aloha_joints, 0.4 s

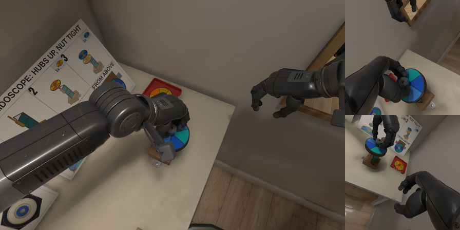R joints 71 74 -51 123 86 -72 14, 416 -267 242, 0 0 -100, 83 55 0, 33, tips 15 23 124, 23 71 126, 6 70 125, -10 40 66, -22 39 60. L joints 109 24 -106 96 105 -43 -3, 473 -33 204, 0 1 -100, -34 94 1, 25, tips 16 -27 124, 24 -67 126, 6 -67 125, -10 -43 57, -22 -42 52. Torso joints 275. Base. Camera 256 49 691, 46 -18 -87, -37 -93 -1
[1.902, 0.423, -1.852, 1.675, 1.832, -0.745, -0.044, 0.26, 0.016, -0.027, 0.124, 0.024, -0.067, 0.126, 0.006, -0.067, 0.125, -0.010, -0.043, 0.057, -0.022, -0.042, 0.052, 1.231, 1.295, -0.889, 2.144, 1.498, -1.251, 0.238, 0.35, 0.015, 0.023, 0.124, 0.023, 0.071, 0.126, 0.006, 0.070, 0.125, -0.010, 0.040, 0.066, -0.022, 0.039, 0.060, 0.275, 0.000, 0.000, 0.000]

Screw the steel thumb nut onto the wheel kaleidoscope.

[2.013, 0.360, -1.958, 1.841, 1.299, -0.827, 1.035, 0.25, 0.016, -0.028, 0.124, 0.025, -0.067, 0.126, 0.006, -0.067, 0.125, -0.010, -0.043, 0.057, -0.022, -0.042, 0.052, 1.224, 1.293, -0.895, 2.143, 1.491, -1.245, 0.238, 0.34, 0.015, 0.023, 0.124, 0.023, 0.072, 0.126, 0.006, 0.070, 0.125, -0.010, 0.040, 0.066, -0.022, 0.039, 0.060, 0.278, 0.000, 0.000, 0.000]
